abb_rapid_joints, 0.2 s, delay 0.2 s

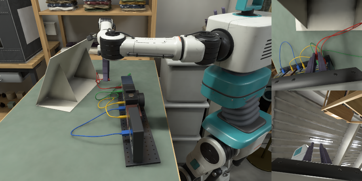R joints -17 8 -8 137 -18 50 -39, 285 -132 406, 16 36 92, 62 69 -38, 26. L joints 92 60 -90 85 -93 107 75, 450 438 110, -20 17 -97, 75 -61 -26, 11. Torso joints 378. Base. Camera -362 783 549, 73 -47 -51, -54 -84 1
T_ROB_R: MoveAbsJ [-17.2,8.3,-7.7,137.1,-18.1,49.7,-39.2], vmax, fine, tool0;
T_ROB_R: g_MoveTo 25.9;
T_ROB_L: MoveAbsJ [92.0,60.2,-89.8,84.6,-93.4,106.7,74.7], vmax, fine, tool0;
T_ROB_L: g_MoveTo 10.6;
Set_torso [377.5];
Set_base [0.0,0.0,0.0];

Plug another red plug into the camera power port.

T_ROB_R: MoveAbsJ [-17.1,8.3,-7.7,137.3,-18.2,49.4,-39.1], vmax, fine, tool0;
T_ROB_L: MoveAbsJ [92.8,73.8,-93.5,100.5,-90.4,110.5,87.2], vmax, fine, tool0;
T_ROB_L: g_MoveTo 0.0;
Set_torso [376.2];
